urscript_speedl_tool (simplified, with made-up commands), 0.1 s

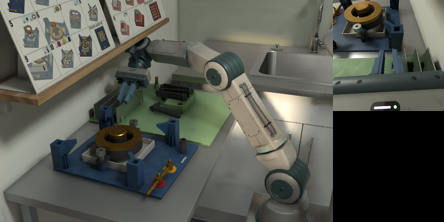R -148 535 1201, -30 51 -80, -94 -2 34, 16. Base. Camera 623, 0 43 90, 100 1 0

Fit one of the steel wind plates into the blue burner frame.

speedl(in_tool([-0.005, 0.030, -0.011, -0.03, 0.00, 0.10]), a=5)
rq_move(219)
set_base([0.000, 0.000, 0.00])
